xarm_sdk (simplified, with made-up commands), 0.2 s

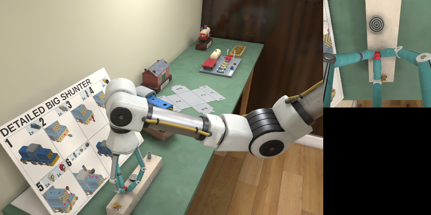R 601 27 52, -1 7 -100, -89 46 4, 9, tips 0 -11 200, 12 6 200, -7 4 199. Base. Camera 241 507 676, 39 -77 -51, -89 -45 1
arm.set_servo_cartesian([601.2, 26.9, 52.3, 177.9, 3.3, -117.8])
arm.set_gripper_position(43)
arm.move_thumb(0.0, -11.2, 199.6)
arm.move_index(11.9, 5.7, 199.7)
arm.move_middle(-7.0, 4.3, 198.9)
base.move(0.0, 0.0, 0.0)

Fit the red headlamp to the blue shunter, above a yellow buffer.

arm.set_servo_cartesian([601.4, 26.7, 67.9, 177.9, 3.3, -118.0])
arm.set_gripper_position(0)
arm.move_thumb(0.0, -2.7, 197.0)
arm.move_index(4.7, -3.2, 196.4)
arm.move_middle(-5.3, 2.5, 198.4)
base.move(0.1, -0.2, 0.0)
